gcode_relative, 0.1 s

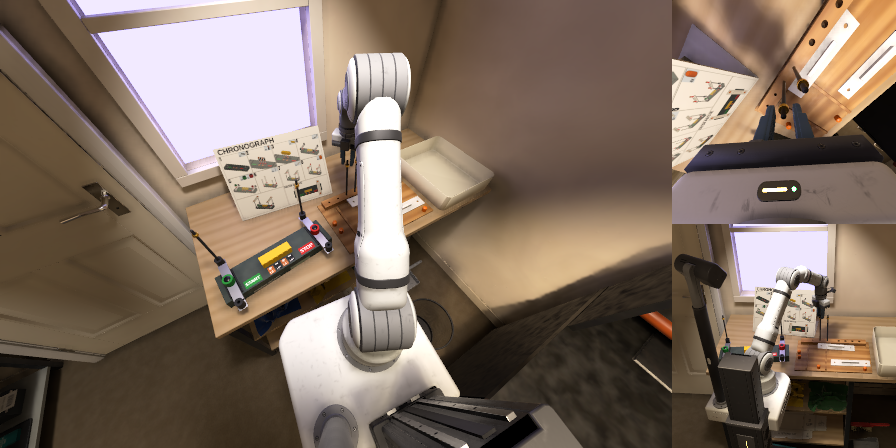R 633 -200 211, -3 0 -100, -68 -73 2, 24. Base. Head -23 54. Camera -9 121 776, 54 -23 -81, -39 -92 0

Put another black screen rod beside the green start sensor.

G91 G1 X0.0 Y0.0 Z0.0 A0.0 B0.0 C0.0 S0.4
